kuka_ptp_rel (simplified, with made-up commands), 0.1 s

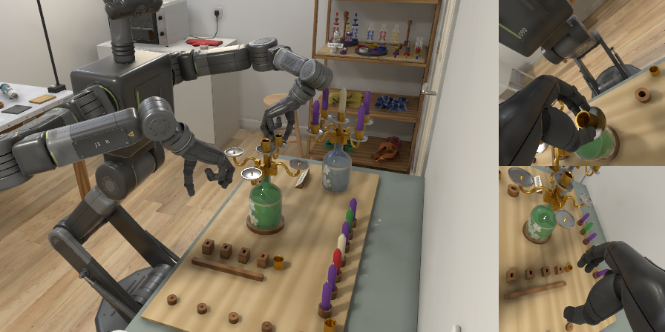R joints 118 79 -101 117 108 -64 -13, 400 -282 1054, 0 -1 -100, 64 77 -1, 64, tips 15 7 125, 24 86 126, 6 86 126, -10 41 66, -21 39 60. L joints 102 18 -96 66 132 -110 -122, 455 92 1027, 1 -5 -100, 99 11 0, 24, tips 16 -26 124, 23 -65 126, 5 -65 125, -10 -43 56, -22 -42 51. Torso joints 286. Base. Camera 805 -1046 1571, -32 82 -48, 93 36 -2

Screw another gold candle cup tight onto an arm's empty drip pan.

R: GRIP(64.7)
L: PTP_REL {A1 0.29, A2 -0.07, A3 0.31, A4 -0.28, A5 0.25, A6 -0.54, A7 0.09}
L: GRIP(35.9)
L: SET_thumb({thumb_x -0.5, thumb_y 4.3, thumb_z 0.0})
L: SET_index({index_x -0.2, index_y -5.1, index_z 0.0})
L: SET_middle({middle_x 0.5, middle_y -5.1, middle_z 0.0})
L: SET_ring({ring_x 0.2, ring_y 0.8, ring_z 1.5})
L: SET_little({little_x 0.1, little_y 1.5, little_z 1.9})
